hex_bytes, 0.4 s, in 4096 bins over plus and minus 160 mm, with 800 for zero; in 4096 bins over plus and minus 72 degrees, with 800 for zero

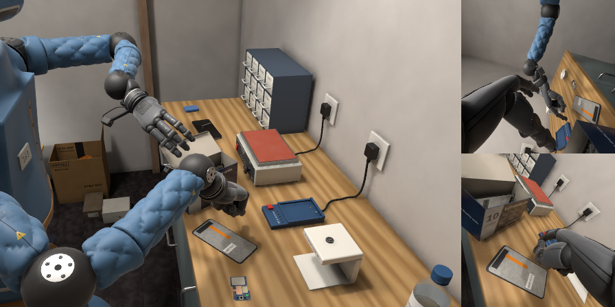R 7 588 674, 0 100 0, 69 0 73, 0, tips 35 77 94, 29 110 120, 6 41 65, -13 38 59. L -118 447 773, 70 71 -8, -29 39 87, 96, tips 16 12 122, 29 -104 124, 6 -105 125, -18 -105 121. Camera 1438, 2 51 86, 100 -3 0

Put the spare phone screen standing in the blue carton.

7F97FB800800800800FFF8008008008008008008008008008008008007017637AB9779117D4000800800800800800800800800800800800800
